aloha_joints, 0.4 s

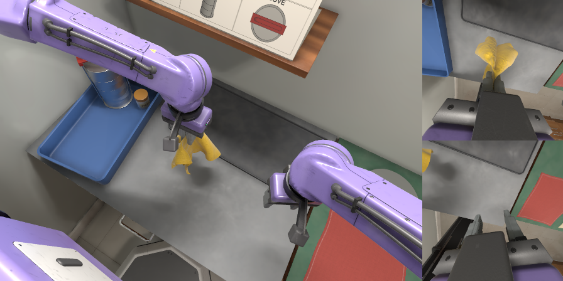R joints 134 36 40 120 -48 -67 50, 423 -158 246, 0 1 -100, 50 -86 0, 50. L joints 117 35 62 114 -50 -85 101, 435 101 262, 0 1 -100, 11 -99 -1, 6. Torso joints 836. Base. Camera 219 -79 798, 40 22 -89, 55 -84 4
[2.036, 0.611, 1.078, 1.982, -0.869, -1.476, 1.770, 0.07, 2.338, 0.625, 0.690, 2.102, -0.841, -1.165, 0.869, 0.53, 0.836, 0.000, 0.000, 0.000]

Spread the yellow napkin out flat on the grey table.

[2.032, 0.591, 1.074, 2.003, -0.887, -1.451, 1.800, 0.04, 2.339, 0.626, 0.690, 2.102, -0.841, -1.165, 0.869, 0.53, 0.836, 0.000, 0.000, 0.000]
